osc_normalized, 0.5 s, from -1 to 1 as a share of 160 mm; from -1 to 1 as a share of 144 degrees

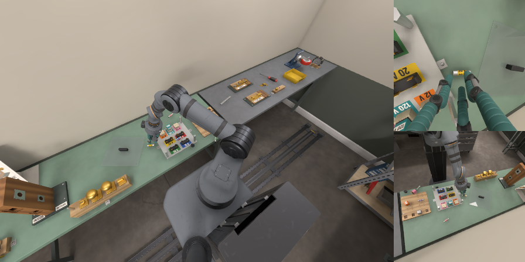R 574 115 57, 13 28 -95, -38 90 21, 29. Base. Camera -1 129 882, 47 -32 -82, -56 -83 0

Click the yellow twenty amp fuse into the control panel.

[0.001, -0.005, 0.007, 0.118, 0.066, -0.243, 0.55, 0.000, 0.000, 0.000]
